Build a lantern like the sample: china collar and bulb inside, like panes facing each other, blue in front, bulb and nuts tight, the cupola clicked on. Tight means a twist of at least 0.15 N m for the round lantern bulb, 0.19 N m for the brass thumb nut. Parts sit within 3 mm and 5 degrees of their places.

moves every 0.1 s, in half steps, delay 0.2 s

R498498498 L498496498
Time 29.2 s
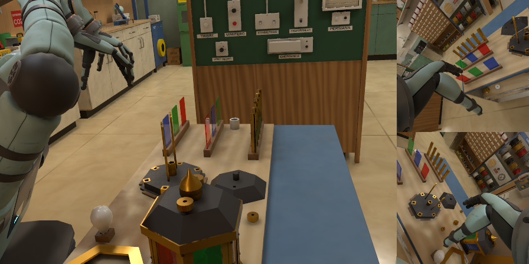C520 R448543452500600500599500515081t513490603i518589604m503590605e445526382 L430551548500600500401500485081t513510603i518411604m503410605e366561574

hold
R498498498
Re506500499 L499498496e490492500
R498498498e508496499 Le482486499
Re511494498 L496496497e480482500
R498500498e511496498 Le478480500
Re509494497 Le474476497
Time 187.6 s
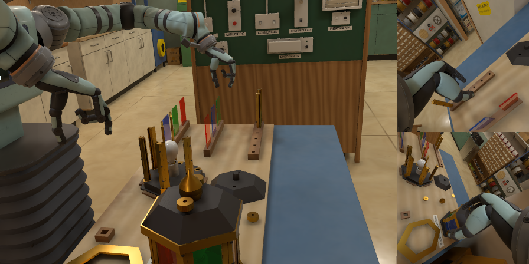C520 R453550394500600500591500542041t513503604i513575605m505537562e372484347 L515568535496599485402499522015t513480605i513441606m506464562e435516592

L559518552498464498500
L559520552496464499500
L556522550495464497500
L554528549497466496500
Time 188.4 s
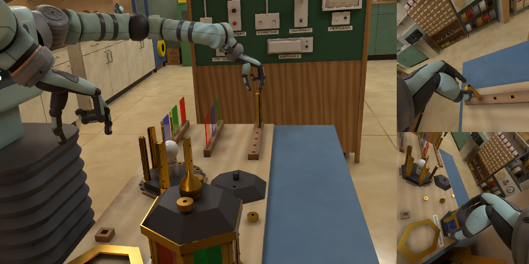C520 R453550394500600500591500542041t513503604i513575605m505537562e372484347 L540579558505597478404499471015t513480605i513441606m506464562e445525583

L498520498
hold
hold
hold
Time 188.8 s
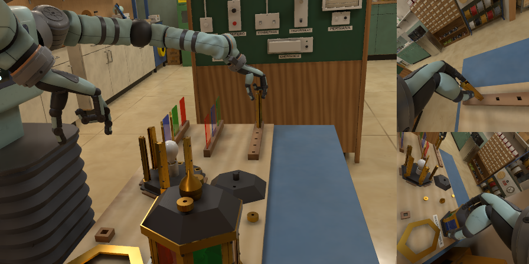C520 R453550394500600500591500542041t513503604i513575605m505537562e372484347 L542586559507597479405500468015t513480605i513441606m506464562e446530581

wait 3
L498496498
hold
hold
L498498498500498500500t499496500i500505500
L497500496500494500500t499494500i500507500
Lt500494500i501507500
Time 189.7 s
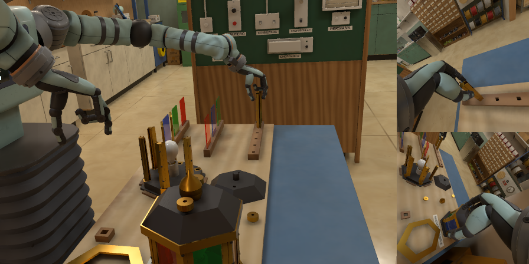C520 R453550394500600500591500542041t513503604i513575605m505537562e372484347 L542587559507597479405500468015t513480605i513441606m506464562e446530580

L500496498t500495500i501508500
Lt500495500i501507500
L498496500t500495500i501508499
Lt500495500i501507499
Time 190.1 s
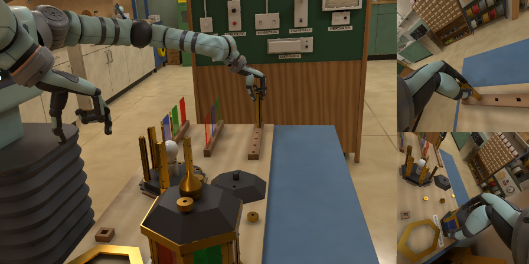C520 R453550394500600500591500542041t513503604i513575605m505537562e372484347 L542587558508597479406500466005t513474605i513449606m506464562e446530580

Lt500497499i500504499
Lt501493497i501508497m500500499
Lt501489496i502511496m500500497
hold
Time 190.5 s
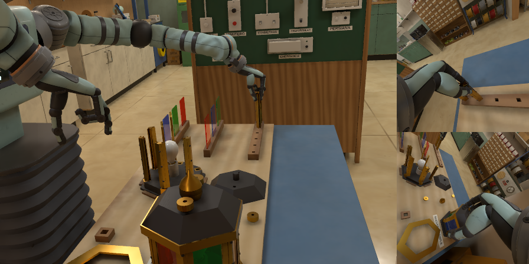C520 R453550394500600500591500542041t513503604i513575605m505537562e372484347 L542587558508597479406500466000t513472605i514454606m506464562e446530580

Lm500500497
Lm500500497
hold
L498494500
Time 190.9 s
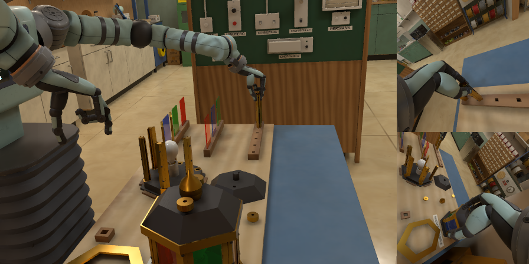C520 R453550394500600500591500542041t513503604i513575605m505537562e372484347 L542587558508597479406500466000t512471604i514455606m506463559e446530580

L498480500i501511496m500500497
L496466499
L496456499
L493448497500502500500
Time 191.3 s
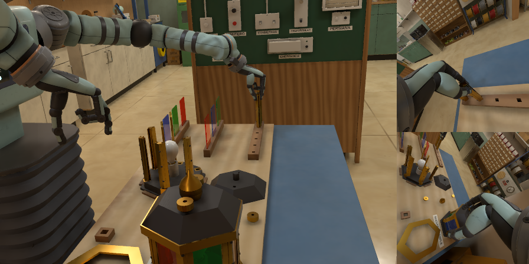C520 R453550394500600500591500542041t513503604i513575605m505537562e372484347 L542586558508597479406500466000t512471604i514455606m506463556e446529580

L481438483500512500500t502490497m500499499e491466516
L468432469500522500500e482460524
L455438458500530500500
L450446450498534500500
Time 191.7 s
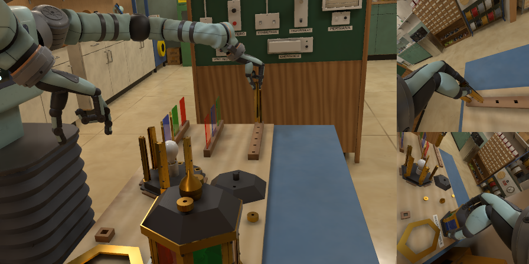C520 R453550394500600500591500542041t513503604i513575605m505537562e372484347 L541575557507597479405500469000t512471604i514455606m506463554e445524583

L449456449498536502500
L449462449498538502500
L448466449500538500500
L447470447500538500500
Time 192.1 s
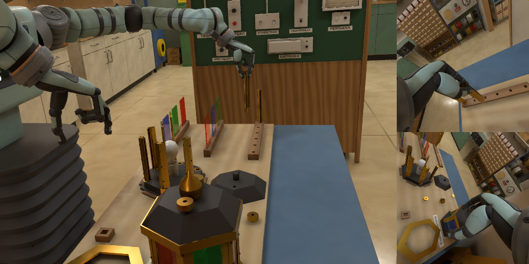C520 R452550394500600500591500542041t513503604i513575605m505537562e372484347 L531564547502597478400501493000t513471605i514455606m506462553e440517588

L448472449498536502500
L448474449498536502500
L447476447498536500500
L447478447498538500500
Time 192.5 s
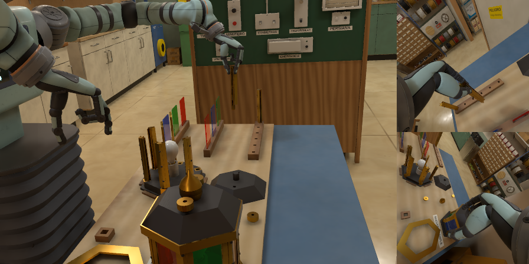C520 R453550394500600500591500542041t513503604i513575605m505537562e372484347 L520558535496598479402501520000t513471605i514455606m506462553e437514591

L449478449498538502500
L449480449500536502500
L447484447500536500500
L447486447498538500500
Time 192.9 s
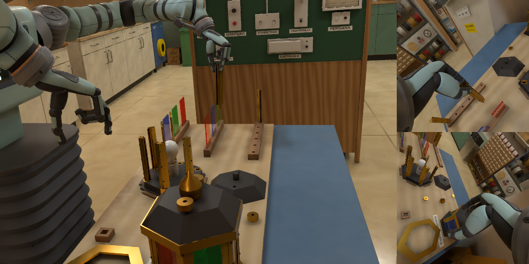C520 R453550394500600500591500542041t513503604i513575605m505537562e372484347 L508553524490598480411501546000t513471605i514455606m506462553e436513592

L447488447498538502500
L447492447500536502500
L449496447500536500500
L449500447498536500500
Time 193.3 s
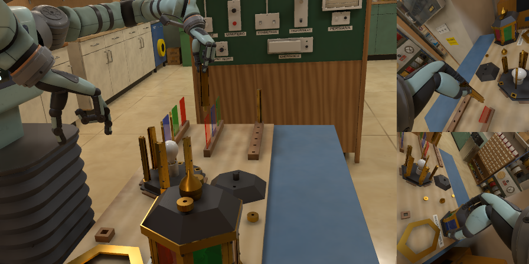C520 R453550394500600500591500542041t513503604i513575605m505537562e372484347 L497551513485598484427500568000t513471605i514455606m506462553e437514590

L448506449498536502500
L448514451500536502500
L455534456500532500500
L462552462498526500500
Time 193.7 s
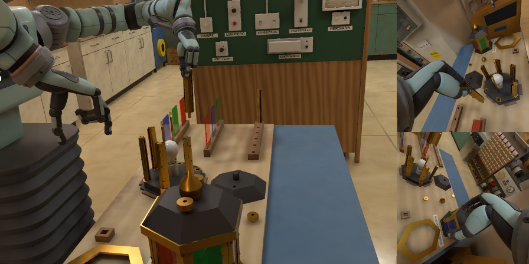C520 R453550394500600500591500542041t513503604i513575605m505537562e372484347 L486552502481598489448500585000t513471605i514455606m506462553e442517587

L477554478498514500500
L491548494
L496544501500502500500
L498542502
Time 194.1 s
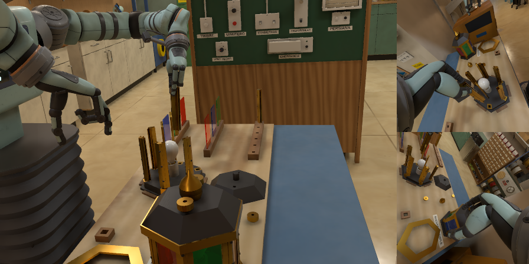C520 R453550394500600500591500542041t513503604i513575605m505537562e372484347 L479562494479597492465500594000t513471605i514455606m506462553e445524583

L498540502
L498542500
L498538500
L498532500
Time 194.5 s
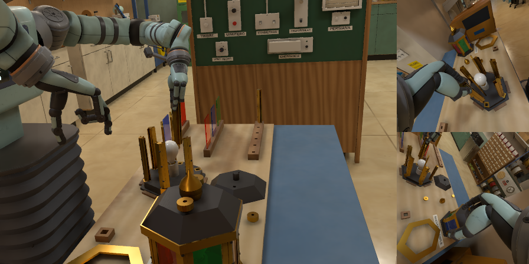C520 R452550394500600500591500542041t513503604i513575605m505537562e372484347 L478572494479597492466500594000t513471605i514455606m506462553e444530582

L498518500
hold
hold
hold
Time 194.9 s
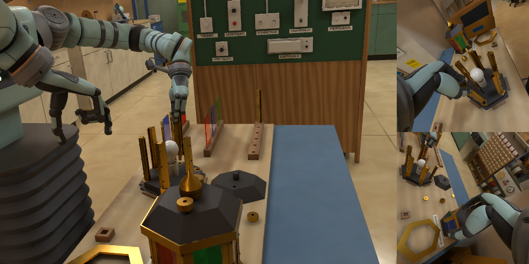C520 R453550394500600500591500542041t513503604i513575605m505537562e372484347 L479579494479597492466500594000t513471605i514455606m506462553e444534582

hold
hold
L498496502
hold
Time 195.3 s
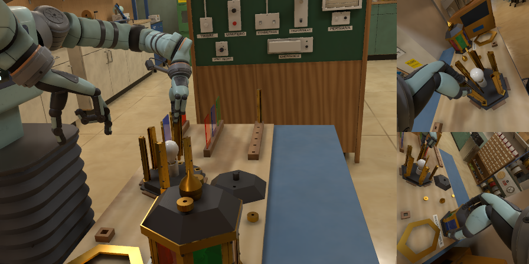C520 R453550394500600500591500542041t513503604i513575605m505537562e372484347 L478579494479597492466500594000t513471605i514455606m506462553e444534582

L498498502
hold
hold
L498498500500498500500
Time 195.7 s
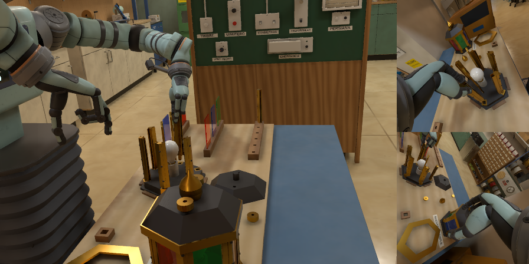C520 R453550394500600500591500542041t513503604i513575605m505537562e372484347 L479579494479597492466500594000t513471605i514455606m506462553e443534582

L496500501
L496502501500498500500
L498502498500496500500
L498500498
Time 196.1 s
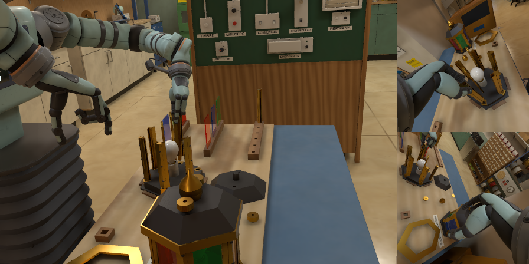C520 R453550394500600500591500542041t513503604i513575605m505537562e372484347 L478580494479597492465500594000t513471605i514455606m506462553e443534582

L496500501500498500500
hold
hold
L498498500
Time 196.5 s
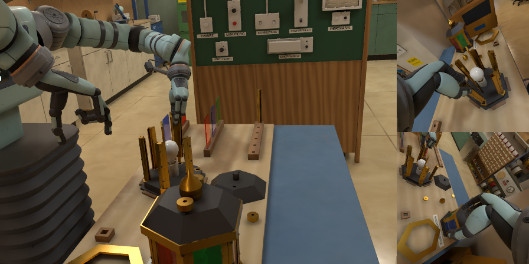C520 R453550394500600500591500542041t513503604i513575605m505537562e372484347 L478580494479597492463500593000t513471605i514455606m506462553e443534582

hold
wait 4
L498498500
L498502500
L498506500
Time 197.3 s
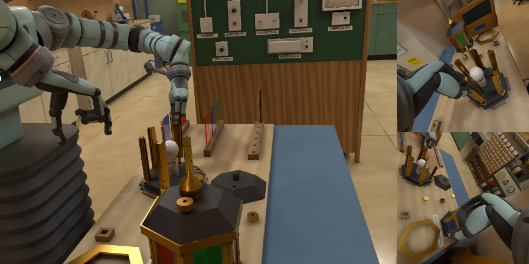C520 R453550394500600500591500542041t513503604i513575605m505537562e372484347 L478581494479597492463500593000t513471605i514455606m506462553e443534582

L498506502
L496506503
L494506501
L492506501
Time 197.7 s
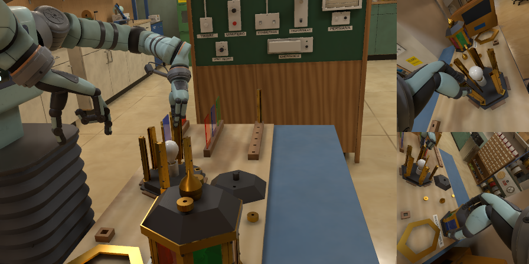C520 R453550394500600500591500542041t513503604i513575605m505537562e372484347 L478582494479597492463500593000t513471605i514455606m506462553e443535582

L493508503
L494508503
L494506503
L496504501
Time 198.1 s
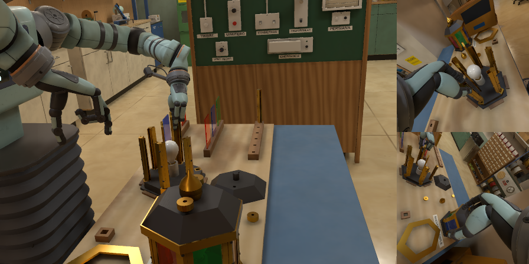C520 R453550394500600500591500542041t513503604i513575605m505537562e372484347 L477584494479597491463500593000t513471605i514455606m506462553e442536583

hold
hold
hold
Lt501494498i501505498
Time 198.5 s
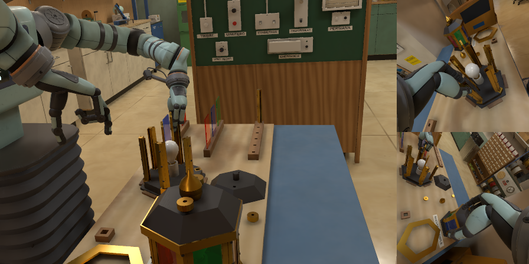C520 R452550394500600500591500542041t513503604i513575605m505537562e372484347 L477586494479597491463500593000t513471605i514455606m506462553e442537583

Lt500501500i500501500
Li500499500
Lt500502500i500499500
Lt500502500i500498500
Lt500502500i499496500
Lt500507500i498484500m500501503
Lt500510499i498479498m500500505
